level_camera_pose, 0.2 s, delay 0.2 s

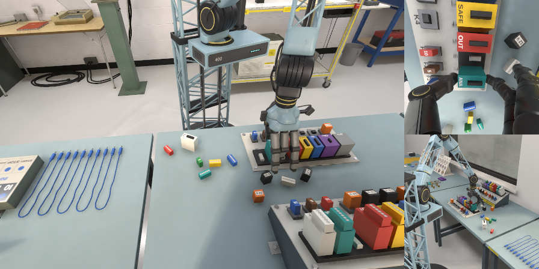R 235 519 494, 1 100 -3, 10 -3 -99, 56, tips 0 -41 175, 30 97 176, 0 38 178, -30 97 176. Camera 585, -2 68 73, 100 3 0
R559630373501600497510497401056t500500500i500500500m500500500r500500500

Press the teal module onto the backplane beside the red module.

R555622373501600497503497400070t500493500i500516490m500507499r500520487
